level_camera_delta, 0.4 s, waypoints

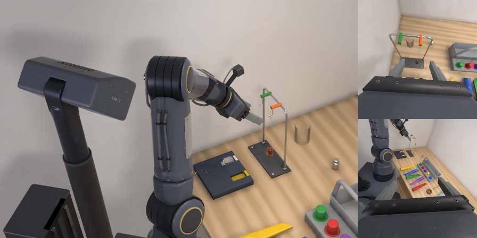R 50 913 597, 26 52 81, 94 -32 -11, 110. L 113 1136 1323, 64 72 26, 39 0 -92, 66. Camera 1381, -6 65 76, 100 9 0

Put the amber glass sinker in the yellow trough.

R501500501 L552526516501500498494
